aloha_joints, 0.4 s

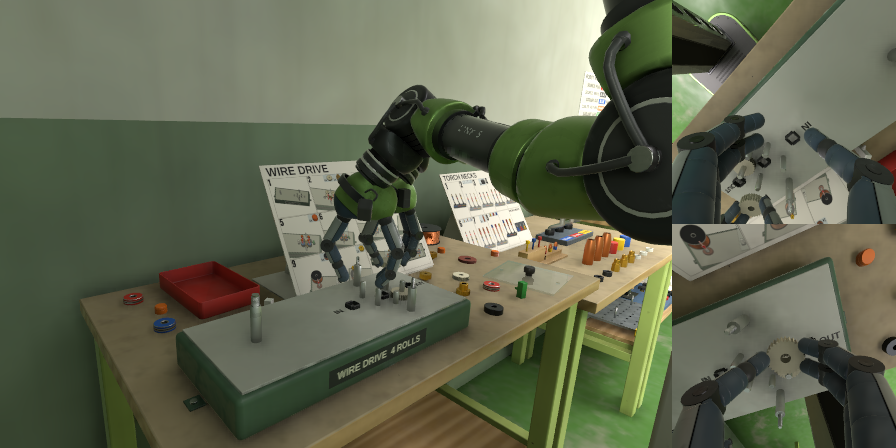R joints -42 -4 108 21 -71 145, 362 78 120, 0 -2 -100, -25 -97 2, 28, tips 0 -23 145, 12 22 146, -12 23 146. L joints -20 -33 132 -35 -80 -118, 295 209 137, -1 0 -100, 75 66 0, 39, tips 0 29 145, 12 -28 147, -12 -28 147. Torso joints 787. Base. Camera -136 620 360, 75 -62 -24, -63 -77 3
[-0.352, -0.573, 2.305, -0.608, -1.391, -2.068, 0.31, 0.000, 0.029, 0.145, 0.012, -0.028, 0.147, -0.012, -0.028, 0.147, -0.728, -0.074, 1.879, 0.373, -1.232, 2.534, 0.22, 0.000, -0.023, 0.145, 0.012, 0.022, 0.146, -0.012, 0.023, 0.146, 0.787, 0.000, 0.000, 0.000]

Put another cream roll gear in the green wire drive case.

[-0.352, -0.574, 2.306, -0.607, -1.390, -2.068, 0.31, 0.000, 0.029, 0.146, 0.012, -0.028, 0.147, -0.012, -0.028, 0.147, -0.758, -0.060, 1.858, 0.358, -1.215, 2.560, 0.10, 0.000, -0.014, 0.143, 0.012, 0.015, 0.144, -0.012, 0.015, 0.144, 0.787, 0.000, 0.000, 0.000]
